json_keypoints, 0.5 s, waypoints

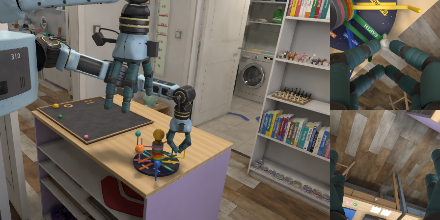R 562 -93 1218, 0 0 -100, 0 100 0, 112, tips 19 -66 131, 19 66 131, -19 66 131, -19 -66 131. L 598 320 893, 0 0 -100, 95 32 0, 9, tips 18 13 131, 19 -13 131, -19 -7 129, -19 7 128. Base. Camera 782 -606 1400, -25 90 -35, 95 29 9
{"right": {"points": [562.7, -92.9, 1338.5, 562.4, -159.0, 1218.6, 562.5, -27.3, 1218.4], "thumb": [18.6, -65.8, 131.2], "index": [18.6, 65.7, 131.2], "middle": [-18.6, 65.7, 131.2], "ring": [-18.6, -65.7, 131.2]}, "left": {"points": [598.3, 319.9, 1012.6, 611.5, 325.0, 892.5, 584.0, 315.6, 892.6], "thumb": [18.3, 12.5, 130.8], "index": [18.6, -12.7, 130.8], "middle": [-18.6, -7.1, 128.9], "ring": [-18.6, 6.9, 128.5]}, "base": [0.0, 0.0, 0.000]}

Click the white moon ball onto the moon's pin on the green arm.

{"right": {"points": [563.2, -92.7, 1338.2, 562.9, -158.7, 1218.3, 563.0, -27.0, 1218.1]}, "left": {"points": [598.6, 319.8, 1011.7, 614.0, 325.6, 891.7, 582.4, 314.9, 891.7], "thumb": [18.3, 15.4, 130.8], "index": [18.6, -15.7, 131.0], "middle": [-18.6, -10.1, 128.9], "ring": [-18.6, 9.6, 128.6]}, "base": [-0.1, 0.1, 0.000]}
